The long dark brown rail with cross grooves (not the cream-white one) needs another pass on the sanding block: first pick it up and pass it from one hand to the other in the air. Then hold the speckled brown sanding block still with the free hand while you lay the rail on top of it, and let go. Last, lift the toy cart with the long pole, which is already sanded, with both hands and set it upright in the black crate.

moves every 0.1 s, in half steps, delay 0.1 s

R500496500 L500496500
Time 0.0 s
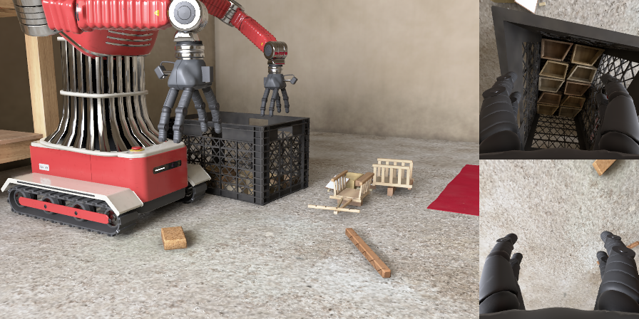C511 R473529497500600500551500586126t518426647i518574647m482574647r482426647e393464513 L535542718500600500449500414126t518574647i518426647m482426647r482574647e490441773

hold
hold
L498498502
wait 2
Le506490499
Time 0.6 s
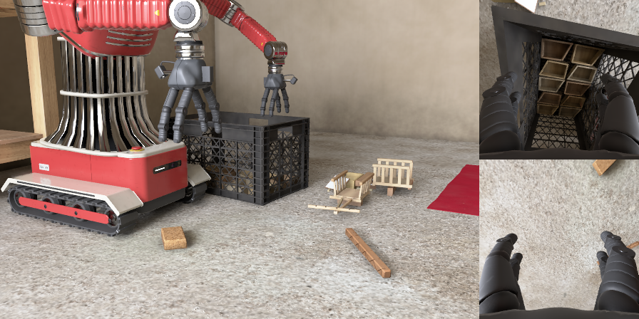C511 R473529497500600500551500586126t518426647i518574647m482574647r482426647e393464513 L535542718500600500449500414126t518574647i518426647m482426647r482574647e490441773

hold
hold
Le506490499
Le511486496
Le515482495
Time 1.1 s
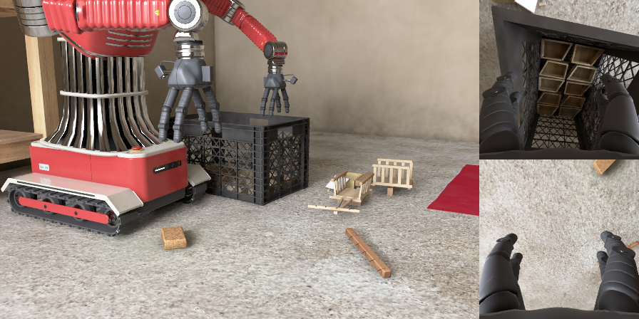C511 R473529497500600500551500586126t518426647i518574647m482574647r482426647e393465513 L535542718500600500449500414126t518574647i518426647m482426647r482574647e492438772

hold
hold
L500496500e493514505
Le486520507
Le486520507
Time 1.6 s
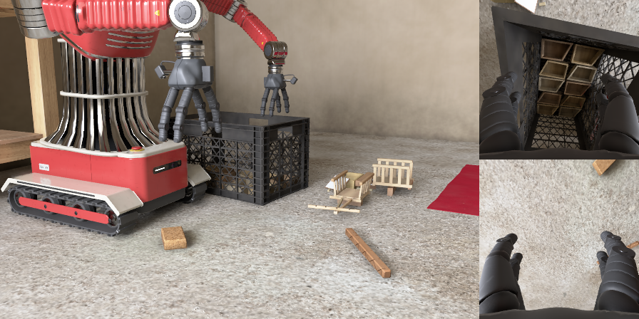C511 R473529497500600500551500586126t518426647i518574647m482574647r482426647e393466512 L535542718500600500449500414126t518574647i518426647m482426647r482574647e492439772

hold
Le493512503
hold
Le493514503
hold
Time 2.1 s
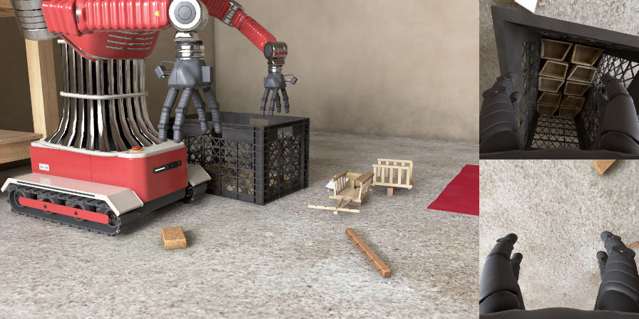C511 R473529497500600500551500586126t518426647i518574647m482574647r482426647e393466512 L535542718500600500449500414126t518574647i518426647m482426647r482574647e490441773

hold
hold
hold
hold
hold
hold
